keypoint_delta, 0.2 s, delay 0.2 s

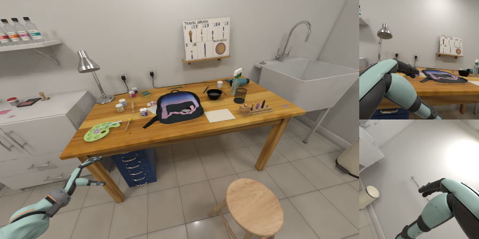R 756 220 -125, 49 82 29, 61 -57 56, 81, tips 13 -10 103, 20 89 104, 5 90 105. L -335 431 287, 75 43 50, 33 41 -85, 81, tips 13 10 103, 18 -89 104, 3 -89 105. Base. Head 22 25. Camera 551, -5 60 80, 100 8 0

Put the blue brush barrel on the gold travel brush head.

R500500497501500500501500500t500500500i500500500m500500500 L500499497501499501501499501 B508505507
